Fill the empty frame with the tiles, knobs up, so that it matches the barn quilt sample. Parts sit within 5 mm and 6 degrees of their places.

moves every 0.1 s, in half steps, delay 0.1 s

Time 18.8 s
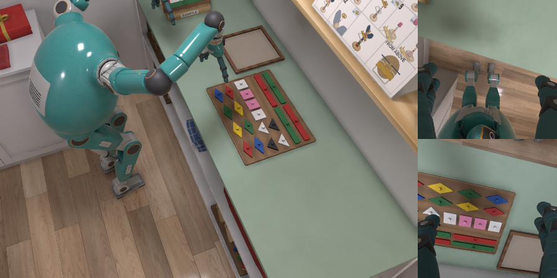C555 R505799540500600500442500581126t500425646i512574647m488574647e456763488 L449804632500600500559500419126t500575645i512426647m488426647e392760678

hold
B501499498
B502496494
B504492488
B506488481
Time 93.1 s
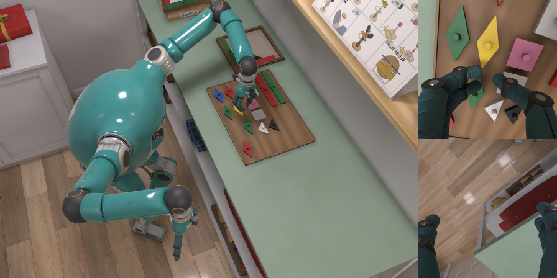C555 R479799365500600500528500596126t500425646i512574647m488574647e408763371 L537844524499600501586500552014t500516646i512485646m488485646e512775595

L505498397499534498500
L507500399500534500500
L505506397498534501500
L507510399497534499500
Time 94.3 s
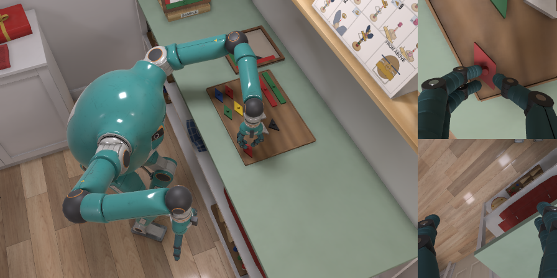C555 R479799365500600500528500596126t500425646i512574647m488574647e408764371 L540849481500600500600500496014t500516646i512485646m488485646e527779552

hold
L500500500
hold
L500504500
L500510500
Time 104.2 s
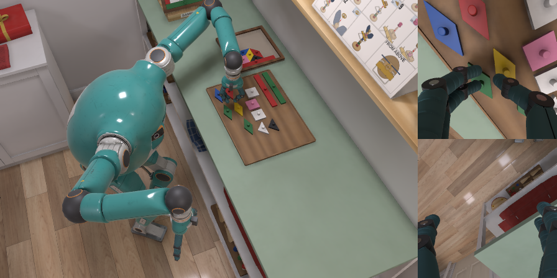C555 R479799365500600500528500596126t500425646i512574647m488574647e408763371 L523847536500600501598500478014t500516645i512485647m488485646e503782608

L485516469498512501500
L494510487
L500502496500502500500
hold
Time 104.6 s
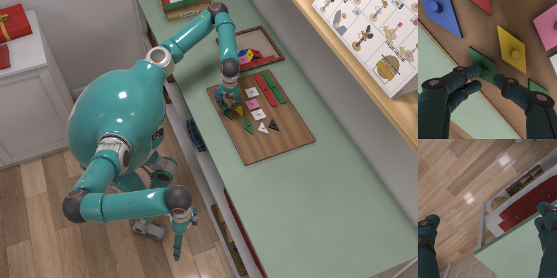C555 R479799365500600500528500596126t500425646i512574647m488574647e408763371 L520849530500600500596500471014t500516645i512485647m488485646e509783603

hold
L500504500
L502510499
L502520499
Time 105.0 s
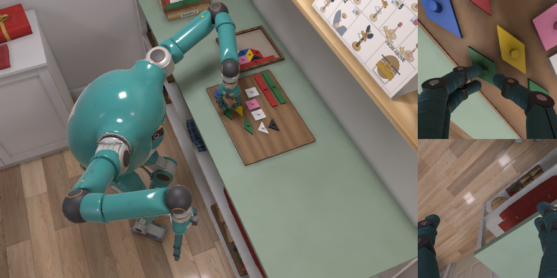C555 R479799365500600500528500596126t500425646i512574647m488574647e408763371 L520850530500600500596500471014t500516645i512485647m488485646e509783603

L501526502t500496500i500505500m500504500e502502499
L499522503t500495500
L500512500t500495500i500505500m500504500
Lt500495500i500506500m500505500
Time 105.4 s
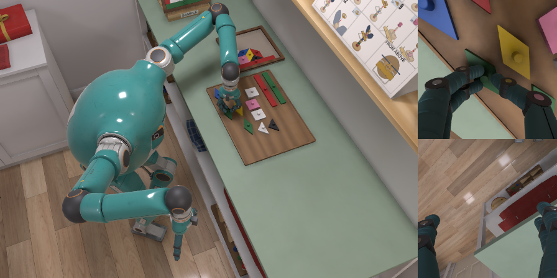C555 R479799365500600500528500596126t500425646i512574647m488574647e408763371 L521854530500600500596500471007t500513645i512488647m488488646e510784602

Lt500495500i500506500
Lt500495500i500506500m500505500
L500502500t500500499m500505500
L500500500t500498499i500503499m500501500
L500488500t500496499m500502499
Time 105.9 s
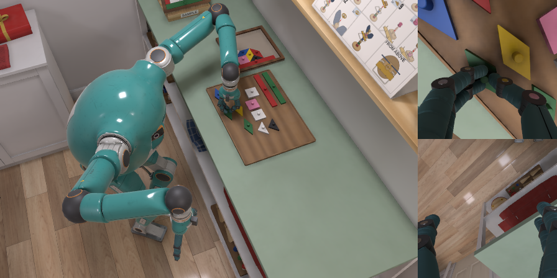C555 R479799365500600500528500596126t500425646i512574647m488574647e408763371 L521854530500600500596500471001t500510646i512493648m488491647e510784602

L501474502
L502464511500494500500t500496499
L502460522500484500500
L506466543500476500500
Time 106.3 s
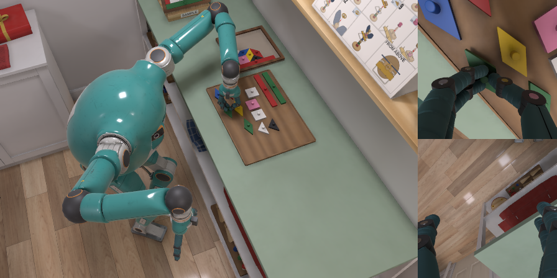C555 R479799365500600500528500596126t500425646i512574647m488574647e408763371 L521850531500600500596500473000t500509646i512493647m488491647e508783603

L513478565500472500500
L515490587500468500500
L517496601500468500500
L517500605500470500500
